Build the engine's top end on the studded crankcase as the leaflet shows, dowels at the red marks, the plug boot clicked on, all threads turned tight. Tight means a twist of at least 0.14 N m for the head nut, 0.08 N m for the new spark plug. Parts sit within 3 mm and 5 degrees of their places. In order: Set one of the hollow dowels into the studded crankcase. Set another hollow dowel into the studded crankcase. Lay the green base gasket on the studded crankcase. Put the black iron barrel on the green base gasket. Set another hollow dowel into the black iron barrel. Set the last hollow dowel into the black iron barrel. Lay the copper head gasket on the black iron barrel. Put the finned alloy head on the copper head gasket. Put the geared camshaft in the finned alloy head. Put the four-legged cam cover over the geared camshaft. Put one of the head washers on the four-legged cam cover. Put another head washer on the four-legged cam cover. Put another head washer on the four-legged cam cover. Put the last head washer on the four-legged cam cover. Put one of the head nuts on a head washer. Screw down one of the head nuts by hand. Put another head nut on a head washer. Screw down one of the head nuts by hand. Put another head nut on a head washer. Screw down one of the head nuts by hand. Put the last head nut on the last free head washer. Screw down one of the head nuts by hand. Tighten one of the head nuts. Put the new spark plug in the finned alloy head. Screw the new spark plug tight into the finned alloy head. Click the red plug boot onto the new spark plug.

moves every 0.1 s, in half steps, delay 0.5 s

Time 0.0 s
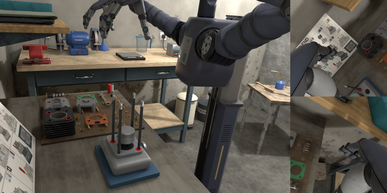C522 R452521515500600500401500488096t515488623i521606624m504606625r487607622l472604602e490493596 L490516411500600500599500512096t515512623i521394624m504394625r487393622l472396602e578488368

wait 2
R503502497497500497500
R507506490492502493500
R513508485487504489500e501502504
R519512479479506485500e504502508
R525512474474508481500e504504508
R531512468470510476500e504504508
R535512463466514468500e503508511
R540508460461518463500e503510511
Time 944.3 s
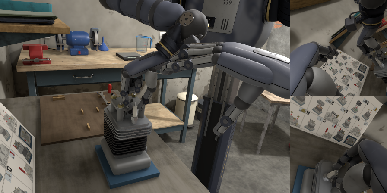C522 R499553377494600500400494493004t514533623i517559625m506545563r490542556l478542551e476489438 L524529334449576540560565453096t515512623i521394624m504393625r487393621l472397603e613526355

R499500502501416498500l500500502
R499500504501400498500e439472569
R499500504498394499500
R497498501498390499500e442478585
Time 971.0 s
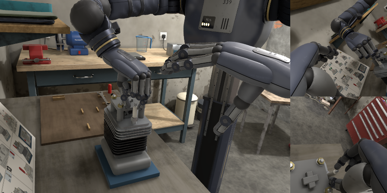C522 R499552376505600497595494470008t515529625i516561626m506543574r490540566l479539560e461501457 L524529334449576540560565453096t515512623i521394624m504393625r487393621l472397603e613525355

R499498502500582500500t503515495m500500497r500500497l500500498e462446555
R499498502500578500500t505514495m500500497r500500497l500500498e473412533
R497498501500570500500e484404518
R499498502498558499500i501485494m500500497r500501498l500501498
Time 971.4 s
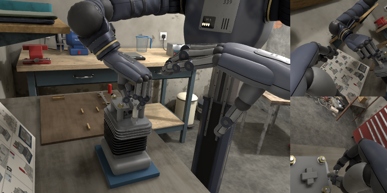C522 R499553376506600499597494476000t515537623i517556624m506543571r490540563l479539557e462502457 L524529333449576540560565453096t515512623i521394624m504393625r487393621l472397603e613525355

R499498502498550499500e506430495
R499498502500548500500
R499500502500550500500t505512496i502488496m500501498r499501498l500501499
R499500502500558500500t505514495i503486494
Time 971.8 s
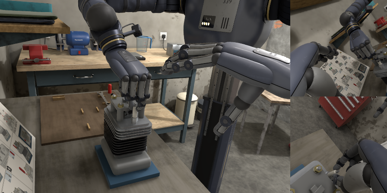C522 R499553376503600496567495426000t513537623i518556624m506544567r491540560l479540554e454492468 L524529334449576540560565453096t515512623i521394624m504393625r487393621l472397603e613525355

R499500502500566500500t504511496i502489496l500501499
R499498502500572500500t504514495i502485494r500502499e510526476
R501498503500584500500
R502500501500600500500e538518432
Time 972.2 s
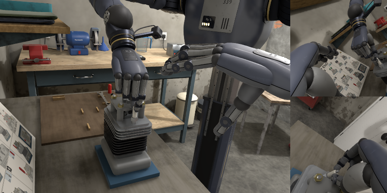C522 R499553376502600495533494406000t514537623i516557625m506544565r491541558l479540552e455477467 L524529334449576540560565453096t515512623i521394624m504393625r487393621l472397603e613525355

R502498501500608500500
R502498501499608502500
R503500499502602501500t507515494e564526424
R505498497502592501500t506512496i502489496
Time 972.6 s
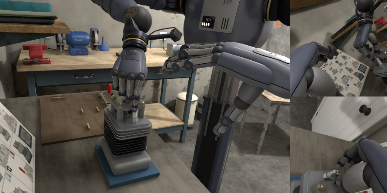C522 R499553377499600494486494401000t515537623i516557625m506545563r490542556l478542551e456481465 L523529334449576540560565453096t515512623i521394624m504393625r487393621l472397603e613525355

R503498499502572501500t503505499i501496499
R503498499502550501500t501499500i500502500
R503498497500526500500t501498500i499503500e521500481
Rt502497500i499504500
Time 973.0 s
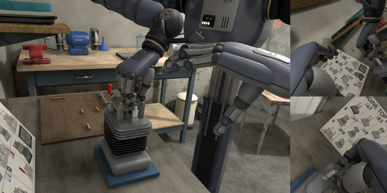C522 R499553377495600496421494439000t513537623i516555624m506545563r490543556l478542551e465486450 L523529334449576540560565453096t515512623i521394624m504393625r487393621l472397603e613525355

hold
hold
R499502502
hold
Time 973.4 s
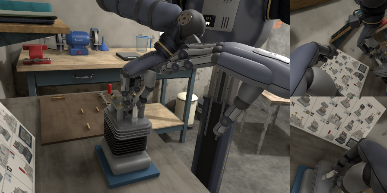C522 R499553377494600499401494489000t511537623i517555624m506545563r490543556l478542551e475491440 L523529334449576540560565453096t515512623i521394624m504393625r487393621l472397603e613525355

hold
hold
R500500500500486500500t502498501i500502501m500499511r500497510l501497509
R500500500500466500500
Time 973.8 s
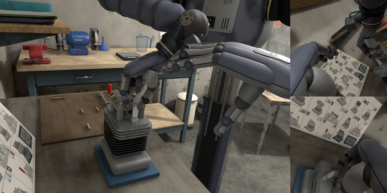C522 R499553376494600499400493493003t513534623i516559624m506545563r490543556l478542551e476490438 L524529333449576540560565453096t515512623i521394624m504393625r487393621l472397603e613525355

R499500502500440500500
R499500502500418500500l500500502e448474551
R499498502501404498500m500500501r500500501
R499498502501396498500e438474579
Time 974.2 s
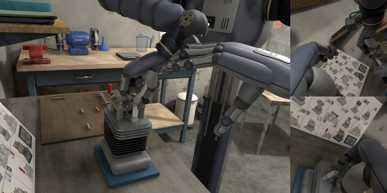C522 R499553377494600499401494491003t513534623i516559624m506544563r490543556l478542551e476490439 L524529333449576540560565453096t515512623i521394624m504393625r487393621l472397603e613525355

R497500501498392499500
R497500501498394499500e452480579
R497500501501406498500
R497500501501420498500e485466535
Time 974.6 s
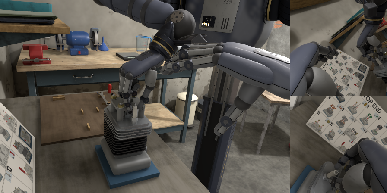C522 R499553376495600497417494445006t515532624i516561625m506544574r490540566l479539560e469487446 L524529333449576540560565453096t515512623i521394624m504393625r487393621l472397603e613525355

R497502501499430497500t497497501e497454516
R496500501499442497500t497496501
R496500499500452500500t497495501
R496500499500456500500t497494501
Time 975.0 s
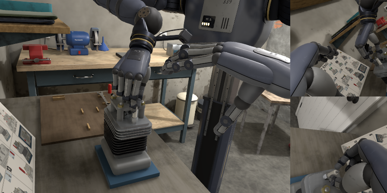C522 R499553376498600495480494402004t517534624i516561625m506543574r490540566l479539560e457482462 L524529334449576540560565453096t515512623i521394624m504393625r487393621l472397603e613525355

R494500498500458500500t497493501e488550511
R496502499501456498500e485584514
R496504501501444498500t498494501
R496502501501432498500e507612492
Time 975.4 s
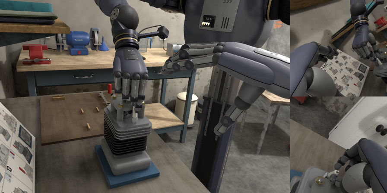C522 R499553377501600495529494404002t516535624i516561625m506543574r490540566l479539560e456473466 L524529333449576540560565453096t515512623i521394624m504393625r487393621l472397603e613525355

R497502501501424498500t499493501e522608476
R499504502501418498500t500496501
R504504499501416498500t501504500i500495500
R505504497503432499500t500505500
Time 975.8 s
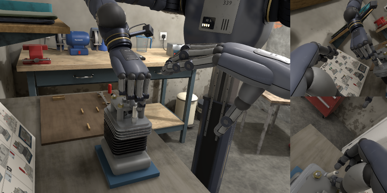C522 R499553376503600495559494420004t515534624i516561625m506543574r490540566l479539560e454481467 L524529334449576540560565453096t515512623i521394624m504393625r487393621l472397603e613526355

R503506497503458499500t500507500
R500502500500494500500t500502500i500499500
R499498504500530500500t501506498i501494498m500500499r500500499l500500499e478496529
R498498506500562500500t501512495i502487495m500500497r500500497l501500497
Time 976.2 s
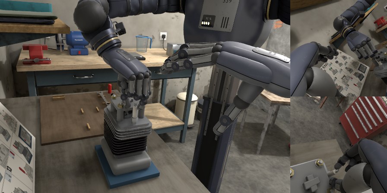C522 R499552376505600497594494465008t514529625i516561625m506543574r490540566l479539560e458500462 L523529334449576540560565453096t515512623i521394624m504393625r487393621l472397603e613525355

R497498503500580500500t502517493i503482492
R497498501500582500500t503515494m500500497r500500497l501501497e460466561
R499498502500578500500t504515495i503481493m500500497r500500497l501500497e468432542
R499496502500574500500t505515495i503482493m500500497e481404521
